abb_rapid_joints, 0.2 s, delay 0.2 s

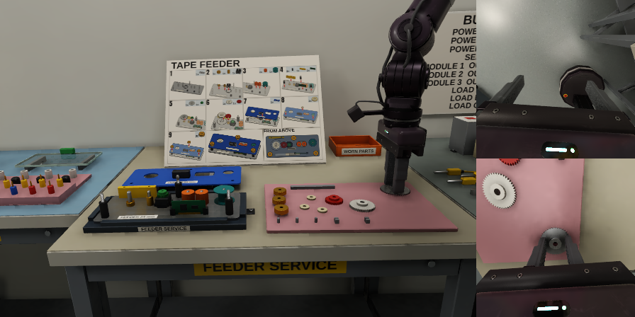R joints 33 88 -100 107 -24 -17 58, 192 -428 25, 0 0 -100, 64 -77 0, 32. L joints 73 58 -94 84 -71 -7 115, 486 354 158, 0 0 -100, 0 -100 0, 110. Torso joints 945. Base. Camera -14 278 307, 63 -71 -31, -76 -65 -4
T_ROB_R: MoveAbsJ [33.1,88.1,-99.9,107.3,-24.2,-17.4,58.2], vmax, fine, tool0;
T_ROB_R: g_MoveTo 31.8;
T_ROB_L: MoveAbsJ [73.5,58.1,-93.6,84.0,-71.5,-6.7,115.1], vmax, fine, tool0;
T_ROB_L: g_MoveTo 110.0;
Set_torso [945.4];
Set_base [0.0,0.0,0.0];

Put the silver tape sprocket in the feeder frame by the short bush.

T_ROB_R: MoveAbsJ [32.8,87.1,-100.1,106.2,-23.7,-17.2,58.2], vmax, fine, tool0;
T_ROB_L: MoveAbsJ [73.5,58.0,-93.6,83.9,-71.5,-6.7,115.1], vmax, fine, tool0;
